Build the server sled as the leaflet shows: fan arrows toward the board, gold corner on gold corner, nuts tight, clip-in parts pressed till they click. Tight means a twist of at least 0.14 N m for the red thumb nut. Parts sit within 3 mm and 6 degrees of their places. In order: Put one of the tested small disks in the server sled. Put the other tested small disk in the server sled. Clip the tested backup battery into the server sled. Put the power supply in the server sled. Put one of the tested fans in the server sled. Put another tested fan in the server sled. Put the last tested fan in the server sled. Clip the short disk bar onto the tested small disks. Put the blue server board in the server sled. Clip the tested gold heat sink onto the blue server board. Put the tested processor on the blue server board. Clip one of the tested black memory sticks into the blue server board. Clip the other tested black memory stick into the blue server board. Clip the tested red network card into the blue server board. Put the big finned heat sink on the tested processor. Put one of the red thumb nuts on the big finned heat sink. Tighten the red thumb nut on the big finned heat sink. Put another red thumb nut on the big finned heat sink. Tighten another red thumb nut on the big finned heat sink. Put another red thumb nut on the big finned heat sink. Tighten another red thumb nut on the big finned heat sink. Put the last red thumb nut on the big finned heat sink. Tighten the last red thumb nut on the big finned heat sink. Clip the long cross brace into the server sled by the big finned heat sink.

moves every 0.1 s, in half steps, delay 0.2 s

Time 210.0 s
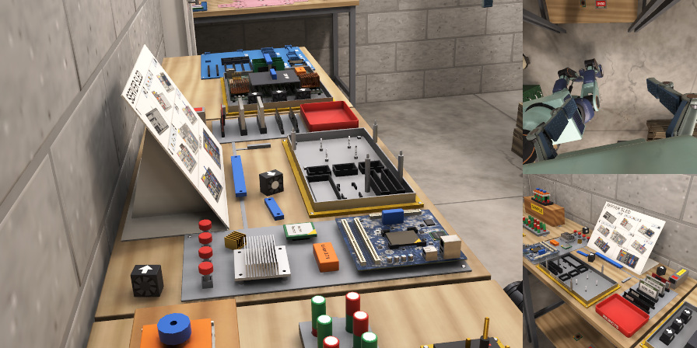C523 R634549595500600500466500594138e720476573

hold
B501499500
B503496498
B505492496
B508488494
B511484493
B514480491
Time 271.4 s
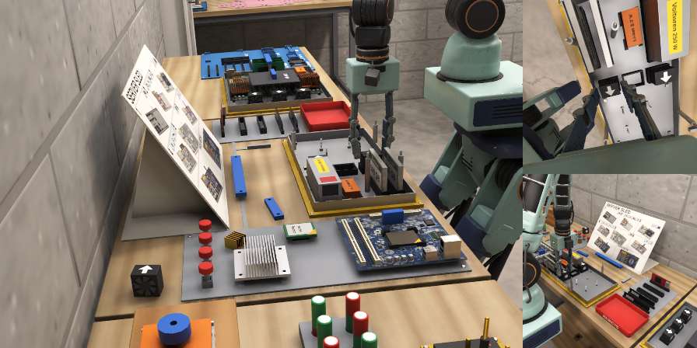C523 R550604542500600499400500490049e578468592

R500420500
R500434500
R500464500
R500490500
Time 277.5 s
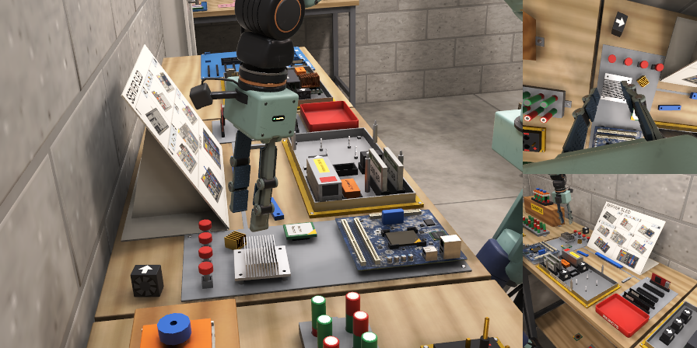C523 R487589443483599501455491589049e565486489

R393532490490546511500
R408540490490538511500
R438544494492528508500
R467542495494516507500
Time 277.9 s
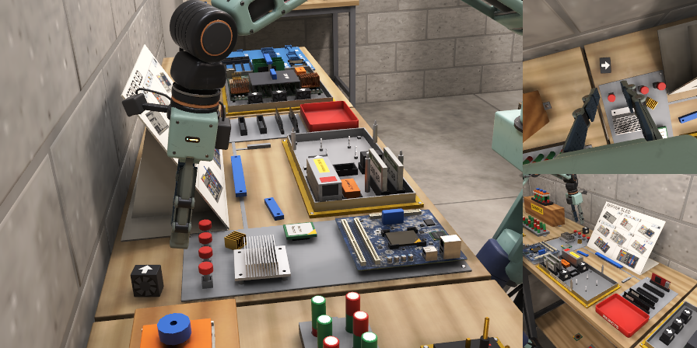C523 R462594441478597502492496600049e553504481

R486524497496508506500
R496506500499502503500
hold
hold
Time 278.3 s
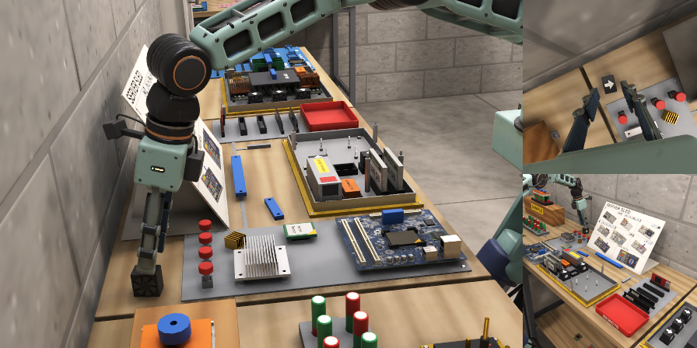C523 R454602440475597502507500600049e548515477

R497510499
R496520500
R494528501
R492524501
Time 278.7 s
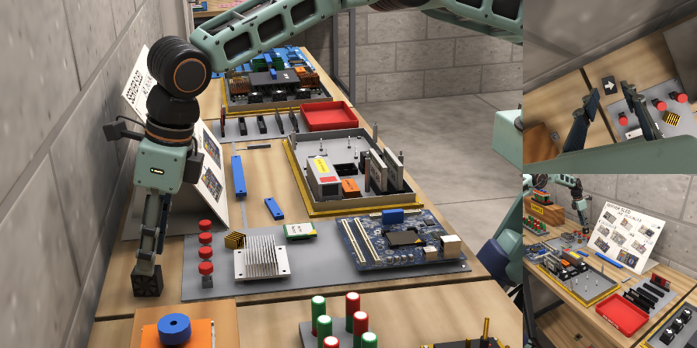C523 R453604440474597502507500600049e548516477

R494518501
R496512500
hold
R500502500
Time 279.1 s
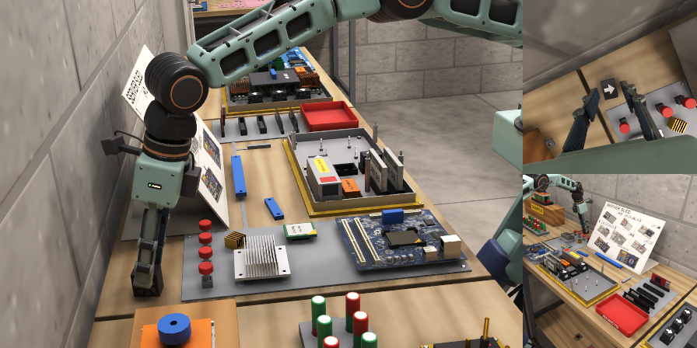C523 R451608440474597502507500600049e547520477

R500500500500500500471
hold
hold
hold
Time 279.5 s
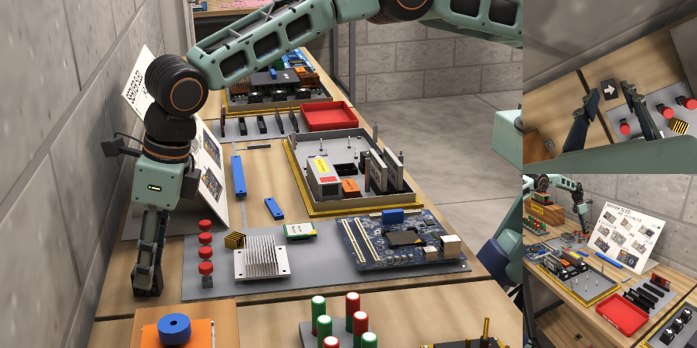C523 R451609440474597502507500600047e546520477

hold
hold
hold
hold
